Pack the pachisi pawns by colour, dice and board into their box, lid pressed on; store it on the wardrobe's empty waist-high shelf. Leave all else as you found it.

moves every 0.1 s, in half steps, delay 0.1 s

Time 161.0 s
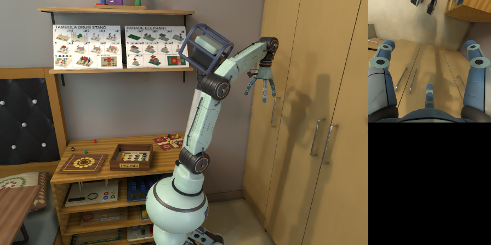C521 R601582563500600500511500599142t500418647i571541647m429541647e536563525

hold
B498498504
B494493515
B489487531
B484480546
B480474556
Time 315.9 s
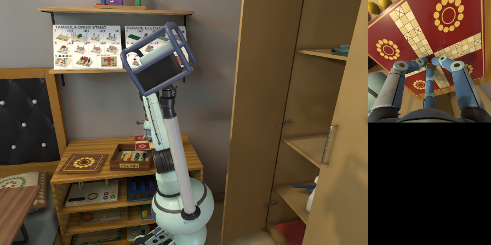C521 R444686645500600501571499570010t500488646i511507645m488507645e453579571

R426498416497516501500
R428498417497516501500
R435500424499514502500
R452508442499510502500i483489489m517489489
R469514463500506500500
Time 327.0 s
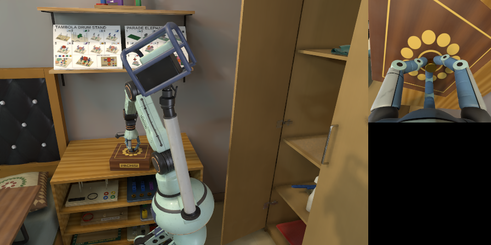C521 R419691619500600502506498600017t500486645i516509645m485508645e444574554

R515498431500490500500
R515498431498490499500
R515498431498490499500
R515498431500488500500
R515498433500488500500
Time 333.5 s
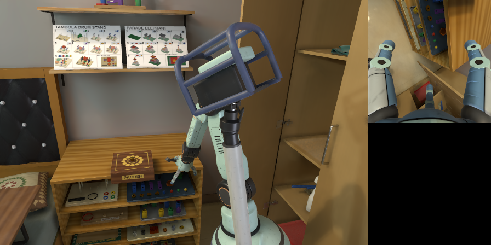C521 R497690552481581555555462574142t500418647i571541647m429541647e531565478

R417518498533504515500
R422518499533506515500
R424520495533506515500
R425520494535504516500
R428520493533504515500
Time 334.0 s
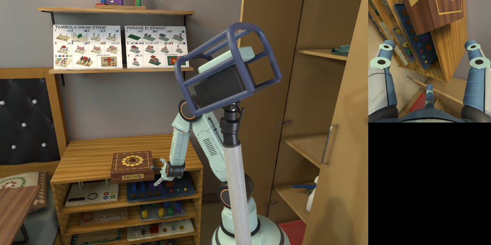C521 R475695553476557578565450557142t500418647i571541647m429541647e512574486

R428518493533506515500
R429520491535506516500
R430520490535504516500
R433520489533504515500
R434520488533506515500
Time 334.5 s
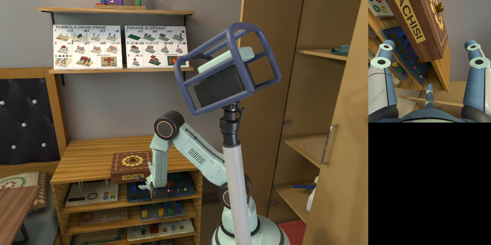C521 R456699551475527593575445537142t500418647i571541647m429541647e487594487

R433522485533506515500
R436522484533506515500
R438520485532506514500
R441520485532504514500
R453516484526502512500
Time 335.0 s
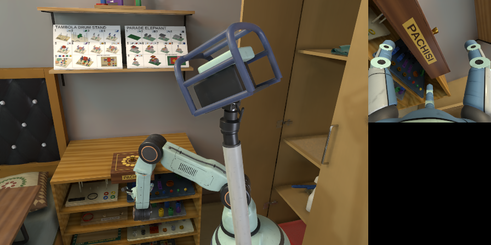C521 R438703548480495598584448515142t500418647i571541647m429541647e470619483

R469512489517502507500
R484506495509502504500
hold
hold
hold
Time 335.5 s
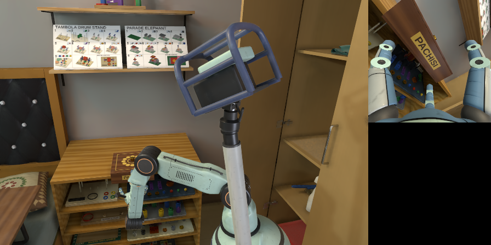C521 R433705545482483597587451507142t500418647i571541647m429541647e466632481

R496504521
R490506544
R489508557
R488508559498502499500
R488504559
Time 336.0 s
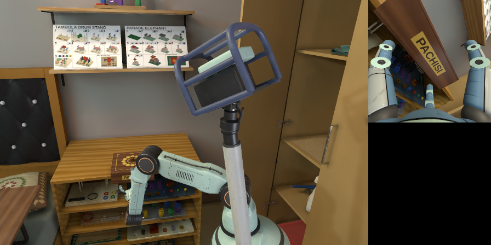C521 R431707555482483597587451507142t500418647i571541647m429541647e466634486

R488502559t500506500i495497500m505497500
R493500555t500512500i489494500m511494500
R494498546i490494500
R492496538i497498500m503498500
R494498532t500504501i492495502m507495502
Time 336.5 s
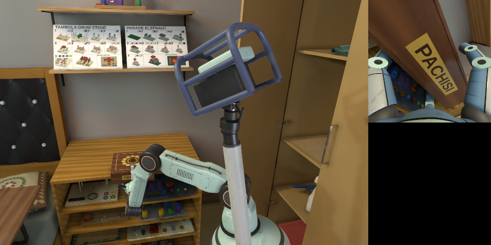C521 R428706569483483597587451507125t500429647i561535647m439536647e469637495

R497498519t500498500i498499500m502498500
Rt500500499
Rt500501499i502501499m498502499
Rt500512501i486492501m514493501
Rt500524501i471483499m530484500
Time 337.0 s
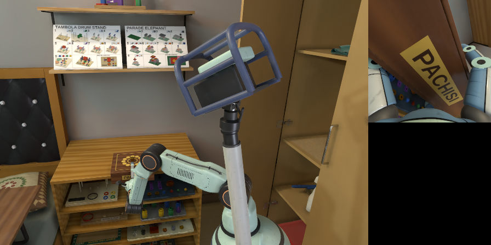C521 R427706573483483597587450507121t500430647i559534647m440534647e469637497

Rt500531499i461478495m540478496
Rt500524499i473485496m531485496
Rt500527497i470483493m530490493
Rt500527497i469481493m527496494
Rt500527496i468480492m526497494
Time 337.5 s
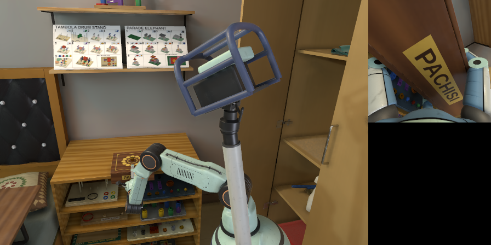C521 R427707572482485597586449508087t500442647i546528647m459511646e469637497

R502490501m524500495
R502474501504500501500
R503456499505500496500i469479492m524502495
R511448498506504494500m526505496
R526452498506512494500t500521498i470476492m528510497
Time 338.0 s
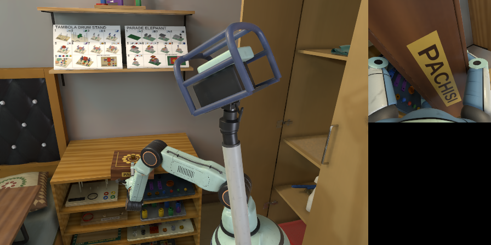C521 R428702573482486597584446508082t500447646i544529647m458505644e470633497

R552458498505522496500t500520498i472476492m529512497
R573468498506530499500
R580474498507536500500i472476492m530514496
R575480499507540500500
R569482497507540500500i472476492m530515496
